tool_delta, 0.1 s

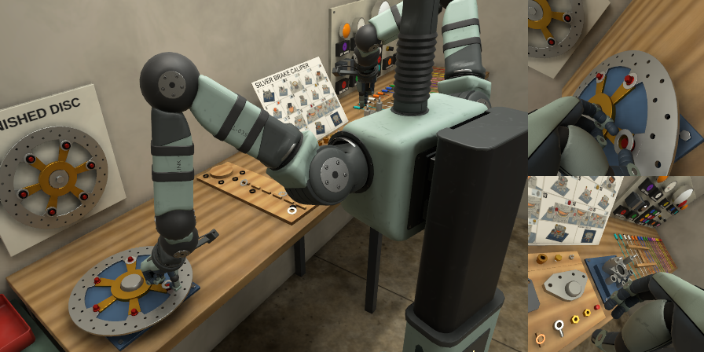R 282 439 1226, 0 100 0, 31 0 95, 23, tips 13 21 104, 20 58 105, 5 57 105, -9 34 55. L -261 618 645, 1 100 -1, 83 -1 -56, 12, tips 14 -22 91, 15 -56 92, 5 -37 57, -8 -35 50. Base. Camera 1511, -4 49 87, 100 8 0

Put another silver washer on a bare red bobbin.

R500500500500500500499t499499500i500501500m500501500r500500500 L499500506500500500496t500498499i500503499m500500500r500500500 B500500500
